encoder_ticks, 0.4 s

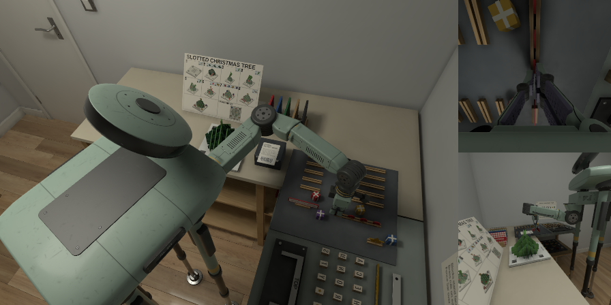R joints 1 101 91 100 79 87 -30, 544 -403 40, 0 0 -100, -95 -32 0, 2. Torso joints 606. Base. Camera -85 -498 1097, 45 45 -77, 63 -77 -9
2063,3203,3080,3186,2945,3043,1710,2,606,0,0,2048

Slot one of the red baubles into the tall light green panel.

2041,3225,3051,3201,2919,3063,1711,0,606,0,0,2048
